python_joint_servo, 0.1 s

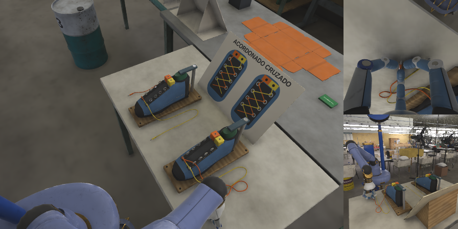R joints 62 48 57 108 -53 49 -65, 503 -151 5, 9 0 -100, 6 100 0, 14, tips 0 -15 133, 13 7 133, -12 7 132. Torso joints 455. Base. Camera 279 -277 856, 31 53 -79, 86 -50 0
arm.servo_j([1.081, 0.835, 1.001, 1.886, -0.927, 0.856, -1.136])
arm.gripper.move(0.014)
arm.move_thumb(0.000, -0.015, 0.133)
arm.move_index(0.013, 0.007, 0.133)
arm.move_middle(-0.012, 0.007, 0.132)
torso.move(0.455)
base.move(0.000, 0.000, 0.000)

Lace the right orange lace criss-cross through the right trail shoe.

arm.servo_j([1.080, 0.831, 1.012, 1.869, -0.907, 0.890, -1.156])
arm.move_index(0.014, 0.008, 0.133)
arm.move_middle(-0.013, 0.007, 0.132)
